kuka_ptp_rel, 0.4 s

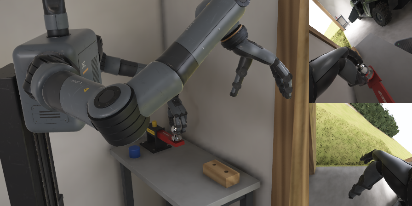R joints 63 62 -30 101 -117 92 -139, 584 -160 1413, 0 0 -100, 100 0 0, 96, tips 17 -13 122, 29 106 123, 6 107 125, -18 107 121. L joints -23 66 7 87 107 -66 -86, 341 536 1018, -1 1 -100, -52 86 2, 46, tips 17 -14 124, 26 -77 125, 6 -76 125, -14 -43 56. Torso joints 926. Base. Camera 428 -1072 1713, -10 94 -33, 99 9 -7

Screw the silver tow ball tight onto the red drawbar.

R: PTP_REL {A1 0.25, A2 -0.33, A3 -0.26, A4 -0.30, A5 -0.23, A6 0.03, A7 0.00}
L: PTP_REL {A1 -15.57, A2 0.82, A3 1.04, A4 15.60, A5 -20.46, A6 31.01, A7 49.49}
L: GRIP(47.4)
L: SET_thumb({thumb_x -0.1, thumb_y -1.1, thumb_z 0.0})
L: SET_middle({middle_x 0.0, middle_y -2.3, middle_z 0.0})
L: SET_ring({ring_x -0.2, ring_y 3.1, ring_z 6.0})
